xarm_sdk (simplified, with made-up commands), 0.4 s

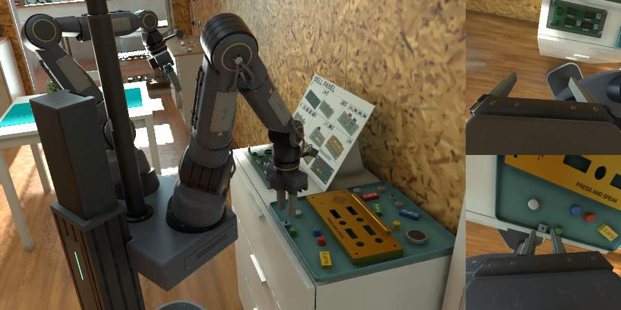R 224 -327 877, 0 0 -100, -21 -98 0, 29. L 335 212 1124, 27 -15 -95, -50 -86 0, 110. Base. Camera -556 -875 1493, 66 62 -43, 66 -75 -7
right.set_servo_cartesian([224.4, -326.7, 877.3, 179.8, 0.1, -12.2])
right.set_gripper_position(224)
left.set_servo_cartesian([335.1, 211.7, 1123.5, -179.8, -17.9, -30.3])
left.set_gripper_position(850)
base.move(0.0, 0.0, 0.0)

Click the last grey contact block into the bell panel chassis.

right.set_servo_cartesian([226.0, -326.9, 877.5, 179.8, 0.2, -33.9])
